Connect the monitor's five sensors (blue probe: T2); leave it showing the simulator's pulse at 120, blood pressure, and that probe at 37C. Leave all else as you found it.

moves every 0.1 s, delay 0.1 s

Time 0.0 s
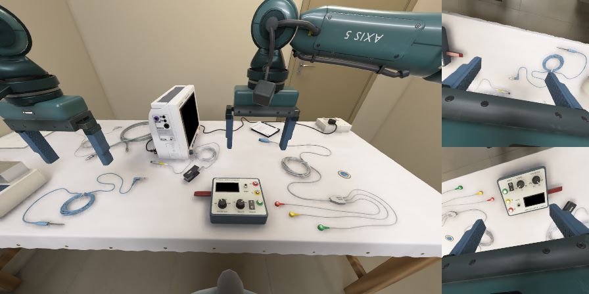C535 R521548320500600500400500505110e589506289 L428551310500600500400500505110e382498250

hold
R500503500 L500503500
R500509500e500509500 L500509500e500509500
R500515500e500516500 L500515500e500517500
R500516500e500517499 L500516500e500518500
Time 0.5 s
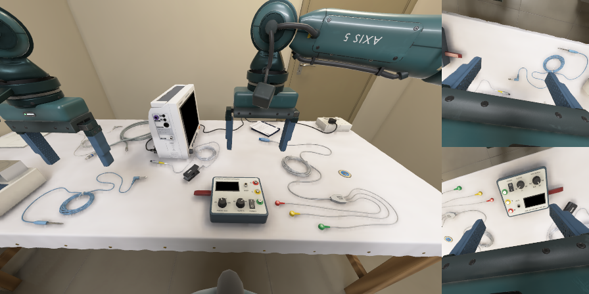C535 R521549320500600500400500505110e589505289 L428551310500600500400500505110e382497250

R500510500e500511500 L500510500e500511500
hold
R500500500
hold
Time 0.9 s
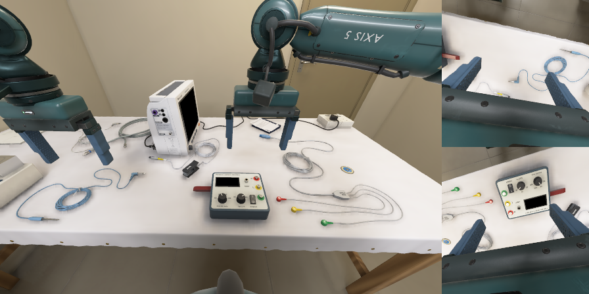C535 R521548320500600501400500505110e589506289 L428551310500600500400500505110e382498250

hold
hold
B501504500
B504510501
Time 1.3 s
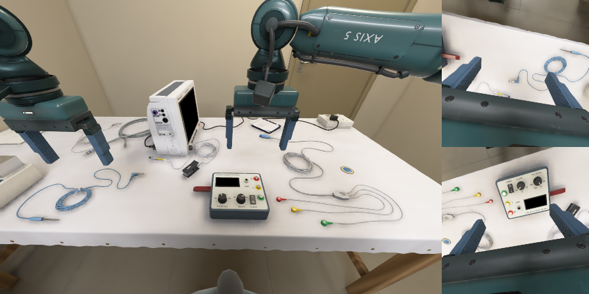C535 R521549320500600501400500505110e588506290 L428551310500600500400500505110e381498250

B507517502
B510523503
B511528503
B513531504
